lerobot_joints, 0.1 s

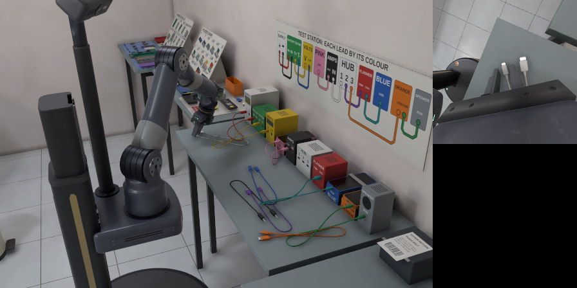R joints -43 43 79 28 62 -104, 363 405 822, -29 31 -91, 74 67 -1, 23. Torso joints 385. Base. Camera -89 -1303 1638, 27 85 -45, 95 -32 -4
{"j1.pos": -42.5, "j2.pos": 43.0, "j3.pos": 78.6, "j4.pos": 28.4, "j5.pos": 61.7, "j6.pos": -103.8, "grip.pos": 21, "t1.pos": 385.0, "forward.pos": 0.0, "left.pos": 0.0, "turn_left.pos": 0.0}

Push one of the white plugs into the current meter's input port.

{"j1.pos": -42.5, "j2.pos": 43.7, "j3.pos": 79.1, "j4.pos": 28.7, "j5.pos": 60.6, "j6.pos": -104.4, "grip.pos": 21, "t1.pos": 385.0, "forward.pos": 0.0, "left.pos": 0.0, "turn_left.pos": 0.0}
